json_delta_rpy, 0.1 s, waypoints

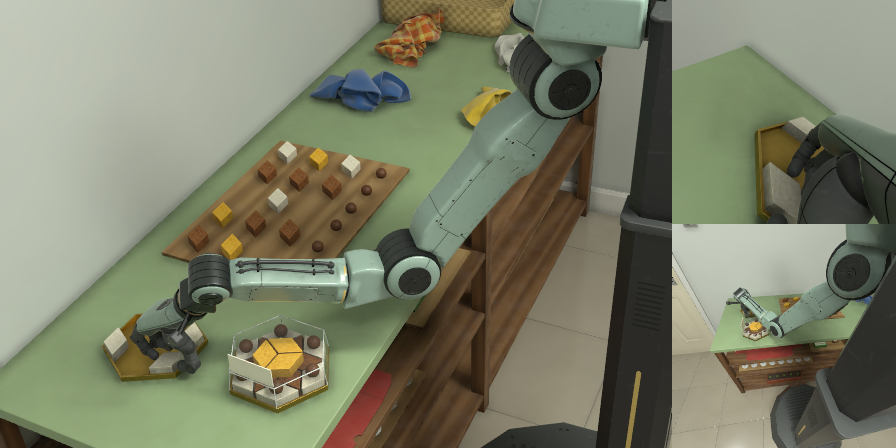R 681 357 792, 0 0 -100, 100 -8 0, 28, tips 22 23 129, 22 89 130, 8 52 84, -13 49 74. Base. Camera -228 1336 1996, 39 -72 -58, -90 -42 -8

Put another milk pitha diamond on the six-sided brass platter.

{"arm": {"position": {"x": 0.0, "y": 0.0, "z": 6.1}, "rotation": {"roll": -0.2, "pitch": -0.1, "yaw": 0.8}, "grip": 0.24, "thumb": {"thumb_x": 0.5, "thumb_y": 0.7, "thumb_z": -0.6}, "index": {"index_x": 0.3, "index_y": -0.7, "index_z": -0.3}, "middle": {"middle_x": 0.0, "middle_y": 0.0, "middle_z": 5.0}, "ring": {"ring_x": 0.0, "ring_y": 0.0, "ring_z": 5.0}}, "base": {"forward": 0.2, "left": 0.0, "turn_left": 0.0}}
